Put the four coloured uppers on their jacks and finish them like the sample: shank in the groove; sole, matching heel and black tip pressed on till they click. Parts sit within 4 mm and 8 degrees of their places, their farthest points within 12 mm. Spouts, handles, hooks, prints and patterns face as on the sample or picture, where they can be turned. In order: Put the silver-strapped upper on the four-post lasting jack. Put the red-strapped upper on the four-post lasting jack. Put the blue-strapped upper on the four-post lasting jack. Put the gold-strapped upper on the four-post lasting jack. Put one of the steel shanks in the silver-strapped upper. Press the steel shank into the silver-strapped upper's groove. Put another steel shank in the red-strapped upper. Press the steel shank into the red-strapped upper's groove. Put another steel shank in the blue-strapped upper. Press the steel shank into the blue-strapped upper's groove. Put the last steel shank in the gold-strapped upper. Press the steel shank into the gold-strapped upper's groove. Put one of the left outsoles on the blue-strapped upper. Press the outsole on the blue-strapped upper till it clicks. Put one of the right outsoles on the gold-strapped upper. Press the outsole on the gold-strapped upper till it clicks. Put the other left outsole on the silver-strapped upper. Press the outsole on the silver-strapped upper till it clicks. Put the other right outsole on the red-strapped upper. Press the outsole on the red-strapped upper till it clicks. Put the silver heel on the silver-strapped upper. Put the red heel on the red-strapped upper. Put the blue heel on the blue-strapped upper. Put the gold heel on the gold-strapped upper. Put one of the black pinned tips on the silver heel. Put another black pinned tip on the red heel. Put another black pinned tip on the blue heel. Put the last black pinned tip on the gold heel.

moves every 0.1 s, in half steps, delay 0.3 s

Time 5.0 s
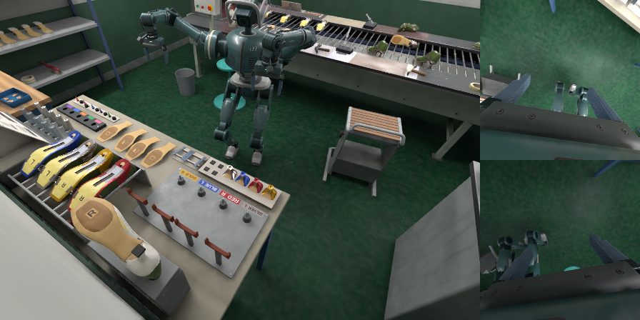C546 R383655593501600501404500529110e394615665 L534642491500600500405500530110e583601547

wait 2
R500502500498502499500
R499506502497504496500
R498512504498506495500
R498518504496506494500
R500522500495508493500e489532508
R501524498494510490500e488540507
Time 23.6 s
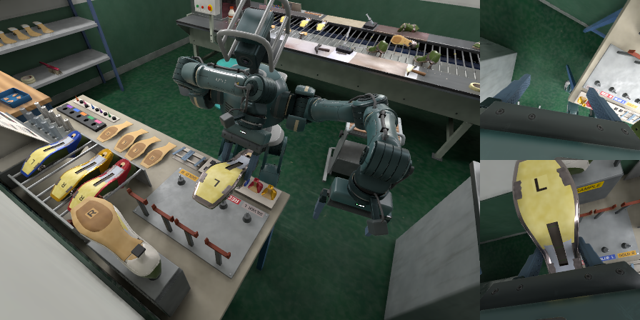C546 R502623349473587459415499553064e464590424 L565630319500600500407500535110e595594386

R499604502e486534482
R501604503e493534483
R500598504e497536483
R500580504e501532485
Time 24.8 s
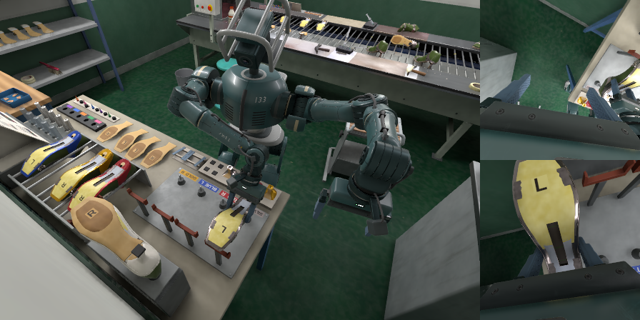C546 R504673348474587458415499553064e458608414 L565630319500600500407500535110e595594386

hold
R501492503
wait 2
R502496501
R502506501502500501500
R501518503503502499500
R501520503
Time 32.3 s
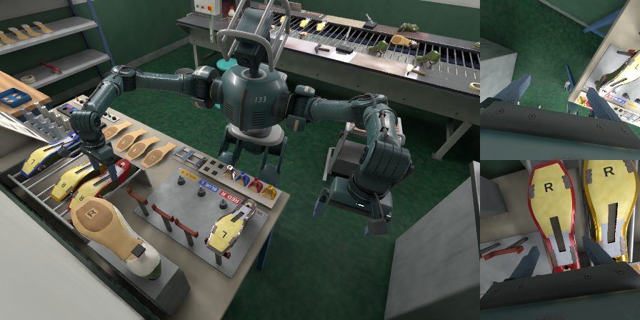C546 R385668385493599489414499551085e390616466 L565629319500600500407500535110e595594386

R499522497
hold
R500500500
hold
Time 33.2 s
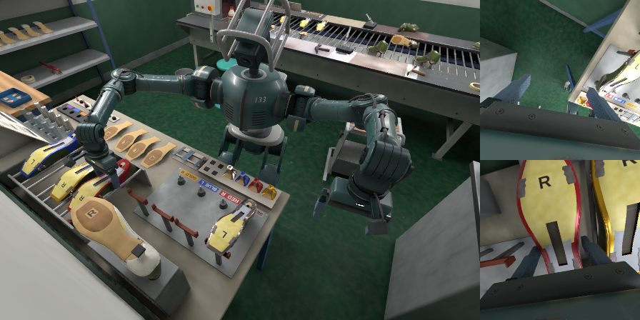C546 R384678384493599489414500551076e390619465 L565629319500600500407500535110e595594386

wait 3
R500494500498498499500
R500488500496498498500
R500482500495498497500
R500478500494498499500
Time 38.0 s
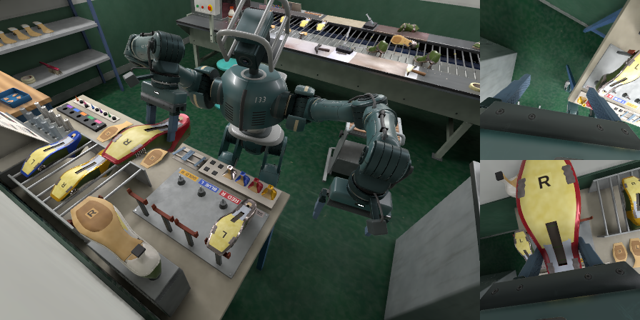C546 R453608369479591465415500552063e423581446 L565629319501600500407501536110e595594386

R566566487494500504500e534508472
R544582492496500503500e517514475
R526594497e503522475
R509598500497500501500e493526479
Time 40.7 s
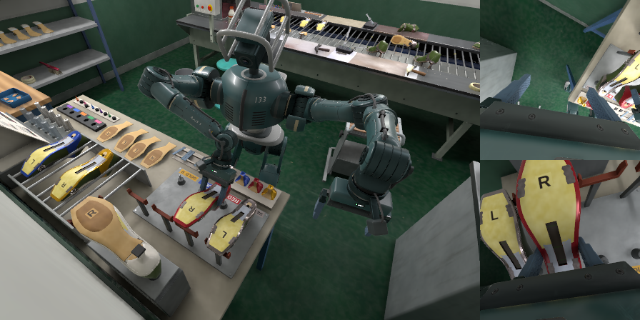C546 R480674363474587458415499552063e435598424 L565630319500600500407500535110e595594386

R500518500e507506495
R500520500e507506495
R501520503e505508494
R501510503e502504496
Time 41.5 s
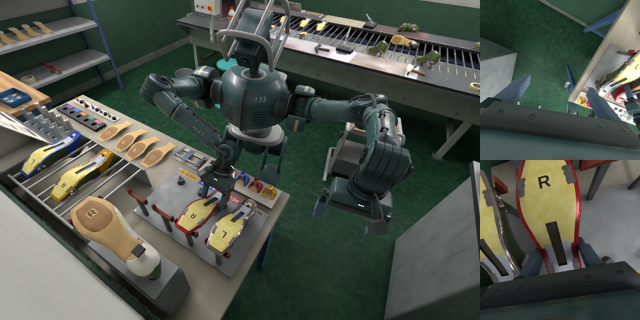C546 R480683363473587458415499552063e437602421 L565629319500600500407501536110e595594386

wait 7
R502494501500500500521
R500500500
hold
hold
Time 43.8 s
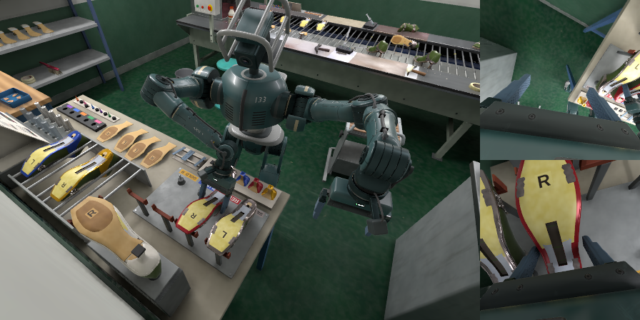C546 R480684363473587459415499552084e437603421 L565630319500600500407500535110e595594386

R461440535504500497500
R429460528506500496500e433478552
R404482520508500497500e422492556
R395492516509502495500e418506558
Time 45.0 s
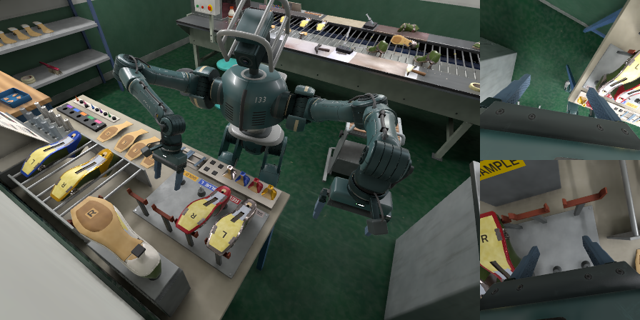C546 R438668377480593469415499552084e403600451 L565630319500600500406500535110e595594386

R395494516508500497500e475522543
R395494516508500497500e480520537
R395494516506500496500e485516531
R395494516506500496500
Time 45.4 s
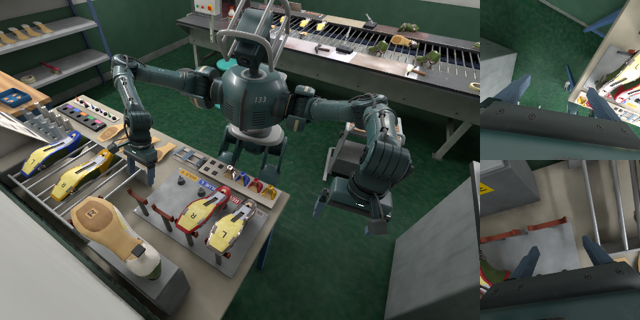C546 R415666380483595474415499553084e395605464 L565630319500600500407500535110e595594386

R393492515508500497500
R393494515509500495500
R395494516506500496500
R395494516506502496500e502506487
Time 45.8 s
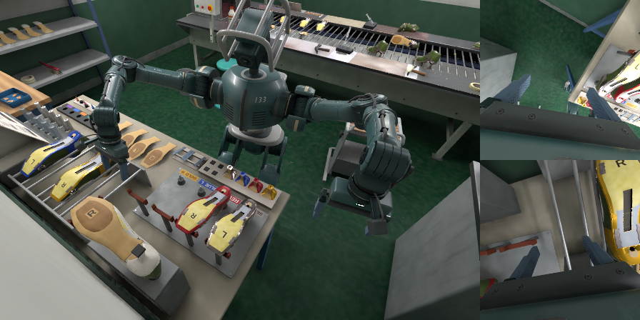C546 R392665384487597479415500553084e391609471 L565630319500600500407500535110e595594386

R399494516508502497500e506502474
R414496512505500498500e506502470
R436496509504500497500
R466498506503500499500
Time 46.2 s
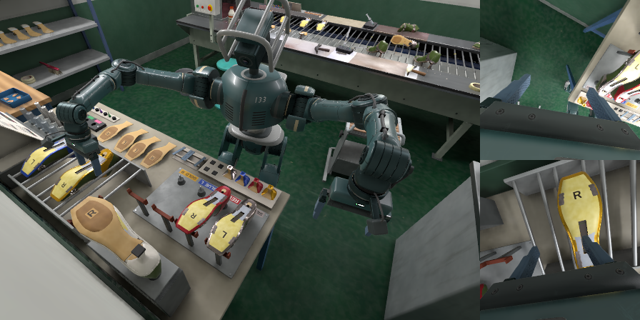C546 R368663388490598485415500553084e390612470 L565629319500600500407500535110e595594386

hold
hold
R501498498
hold
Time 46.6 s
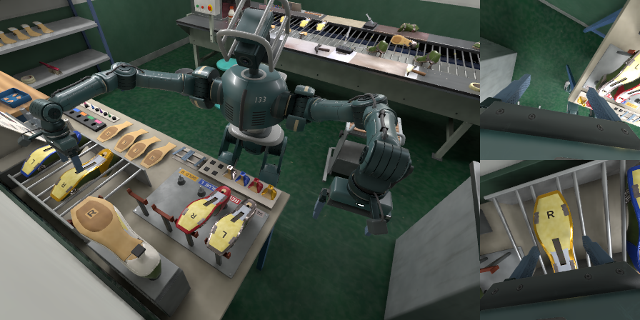C546 R354663390493599489415500553084e391613464 L565629319501600500407501535110e595594386

B499497500
B496492500
B493486500
B491480500
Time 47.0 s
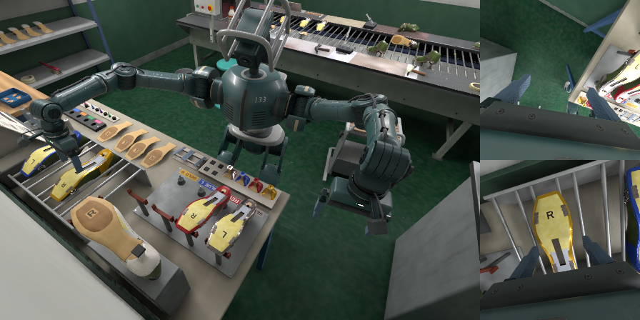C546 R354662390492599489415499553084e392613464 L565630319500600500407500535110e595594386

B488475500
B486471500
B485469500
B484467501
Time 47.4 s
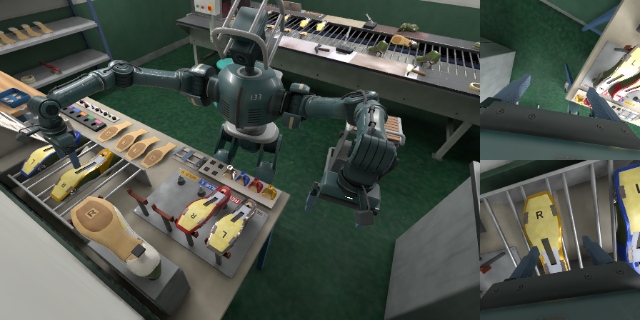C546 R349662396492599489415499553084e387613469 L560630324500600500406500535110e590594390

B484465501
B483464500
B484465500
B484467500
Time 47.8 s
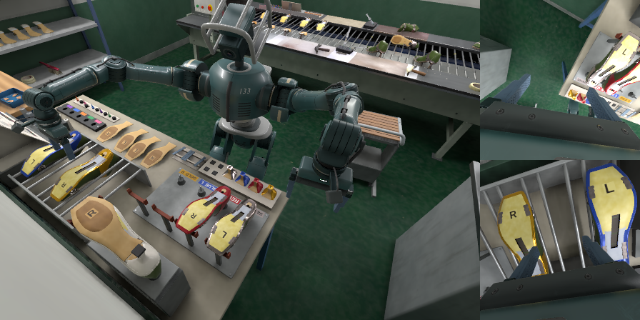C546 R339662407492599489415499553084e377613479 L549630336500600500406500535110e580594401

B486470500
B487474500
B489478500
B492482500
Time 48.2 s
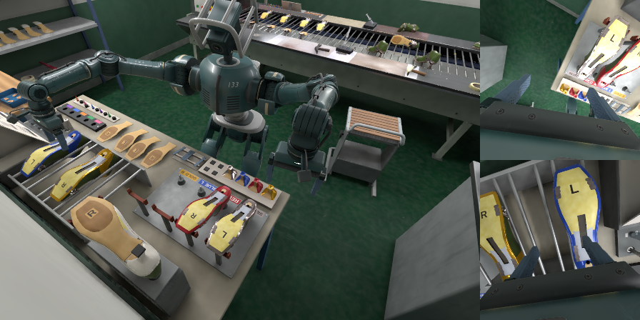C546 R327663419492599489415499553084e365613491 L538629348501600500406501535110e568594413

B495487500
B497493500
hold
hold
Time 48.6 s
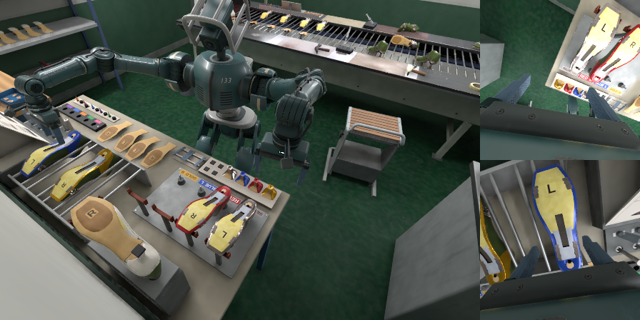C546 R320662426492599488415500553084e357613499 L530629355501600500406501535110e560594421

hold
hold
hold
hold
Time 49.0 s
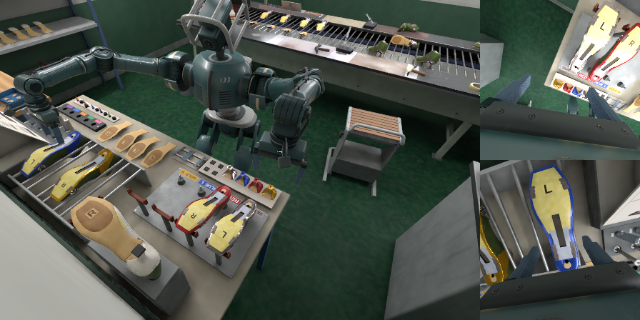C546 R319662427492599489415499553084e356613501 L530630356500600500406500535110e559594422

R496520498
R492542494
R492550494
R495546493
R495544496
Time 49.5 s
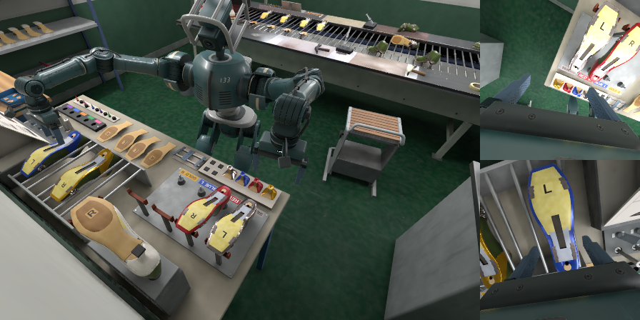C546 R318665426492599489415499553084e356614501 L530629356500600500406500535110e559594422

R497538496
R499522497
R500508500
R500500500
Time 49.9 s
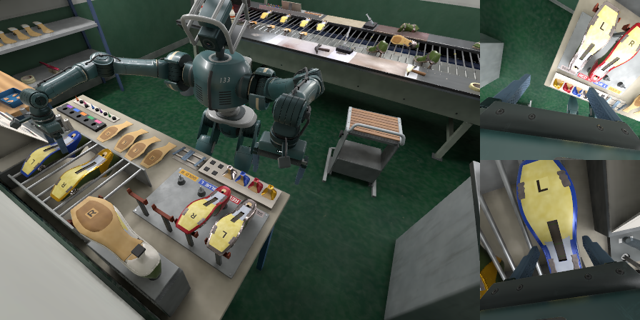C546 R317675425492599489415499553084e355618499 L530629356500600500406500535110e559594422

hold
R500500500499500502468
hold
R500500500500500500500
hold
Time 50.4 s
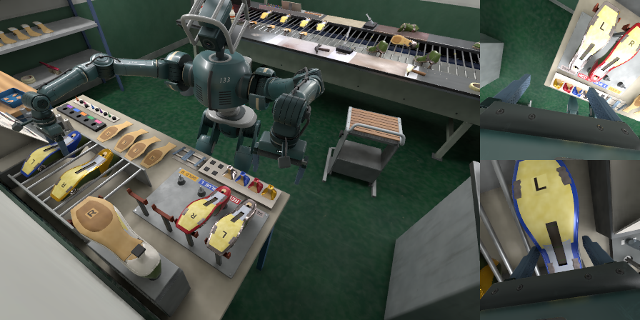C546 R317677425492599488415499553084e355620499 L530629356500600500406500535110e559594422

hold
hold
hold
hold
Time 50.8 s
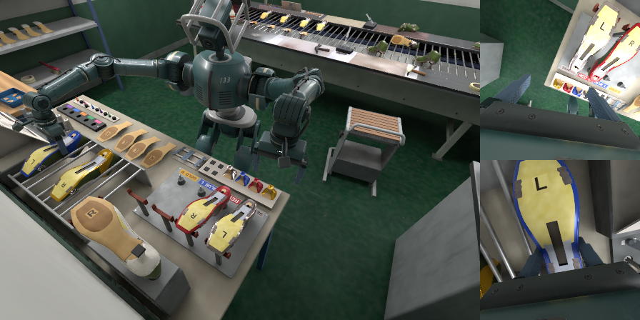C546 R317677425492599488415499553064e355619499 L530630356500600500406500535110e559594422

R498494499499500502500
R498488499500500504500
R500482500498502508500
R500476500497502510500
R500474500498502508500
R502478501
R503478499498500504500e502486505
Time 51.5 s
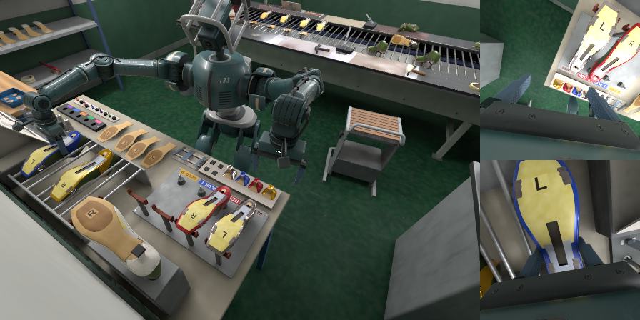C546 R317677425490599489416497553063e355619500 L529630355501600500406501535110e559594422

Re501488503
hold
hold
hold
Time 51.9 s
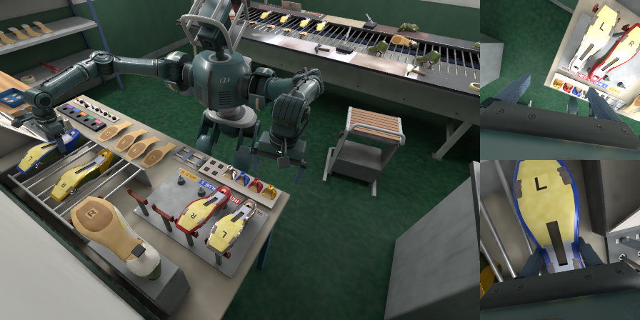C546 R317674425486598488416494554063e355617501 L529629355501600500406501535110e559594422

hold
hold
R504490502
hold
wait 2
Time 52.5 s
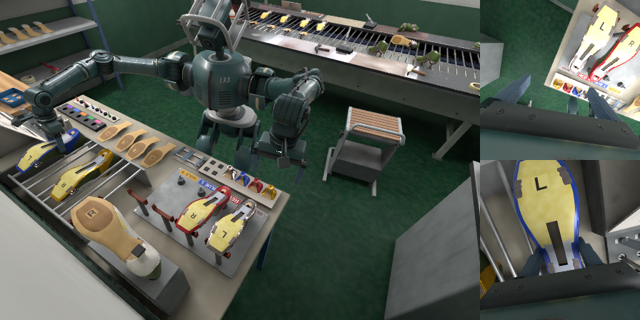C546 R317673425485598488416494554063e355616501 L530630355501600500406501535110e559594422

R503472499
R503446499
R503416499
R502400501
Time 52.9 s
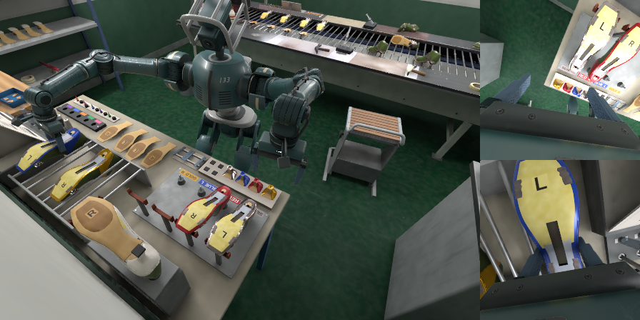C546 R317673425485598488416494554063e355616501 L529630355501600500406501535110e559594422

R510392498e520458487
R523392493497500501500e522454486
R550408484496498503500e520460496
R573430478494498504500e513466502
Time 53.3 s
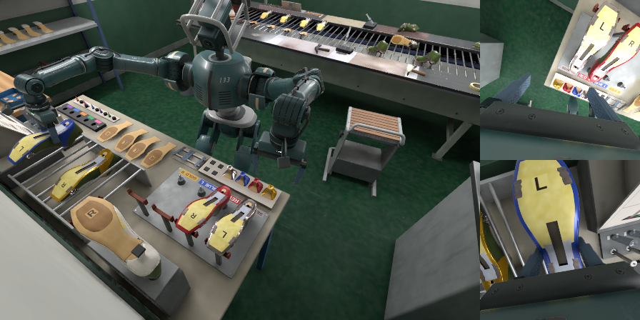C546 R317658425486598488416494554063e357612500 L529630355501600500406501535110e559594422

R589462472494500504500e509476509
R600486468494500504500e506482505
R602504467494498504500e505488503
R602508467492498503500e506488496
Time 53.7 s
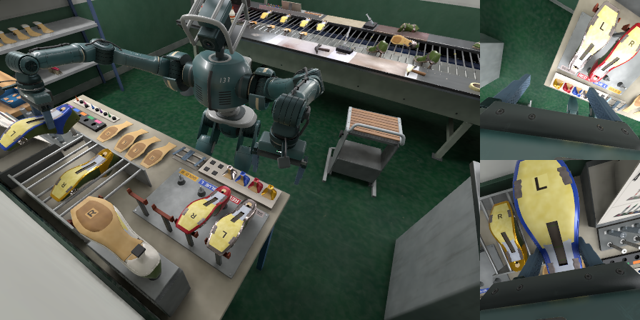C546 R327640421484598485416494554063e360603499 L530630355501600500406501535110e559594422

R602512469493498501500e511488487
R602512469493498501500e514488480
R600512468494500504500e519486474
R602512467494500504500e524484469
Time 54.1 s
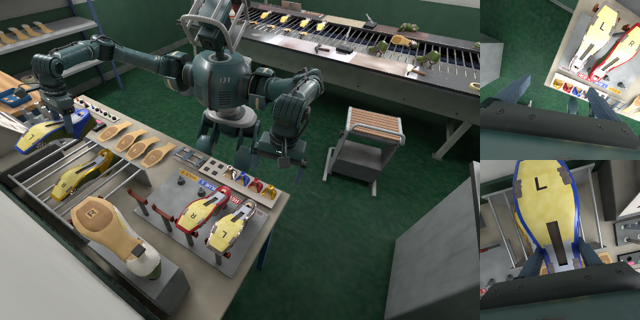C546 R348640414482596481416495554063e362600499 L530630355501600500406501535110e559594422

R602512469492498503500e526486464
R600512468492498503500e532486462
R600510468492498503500e536484457
R602510469495498502500e541486456
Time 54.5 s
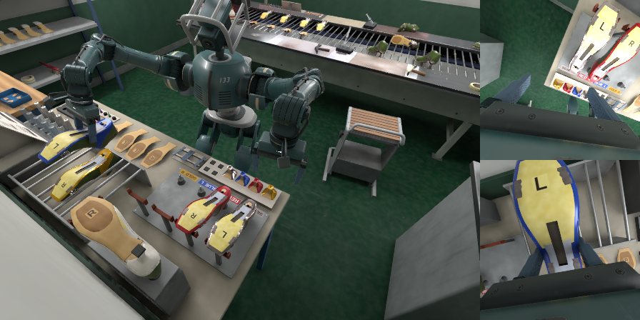C546 R370645407480595476416496554063e366598493 L530630355501600500406501535110e559594422

R602510469495498502500e548486452
R599512470492500503500e550488451
R599510470492500503500e555490451
R602512469492498503500e562494450
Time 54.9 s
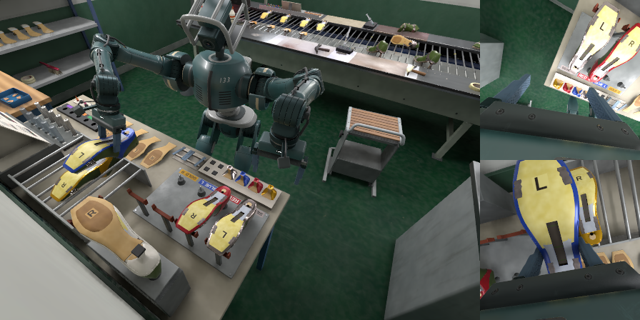C546 R392649399478593471415497553063e373595484 L530630355501600500406501535110e559594422

R600512468492498503500e566498450
R599512470494498504500e570500452
R599510470494498504500e575502454
R602512469492500503500e579508456
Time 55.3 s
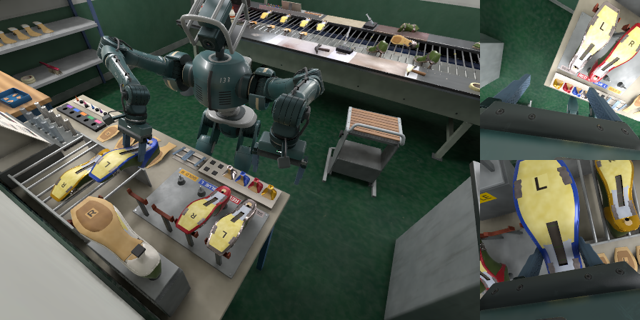C546 R414653392476591467415498553063e386593473 L530630355501600500406501535110e559594422

R600512468492500503500e582512460
R597516469492498503500e584516465
R586534475492498503500e576526468
R570552480e563534471
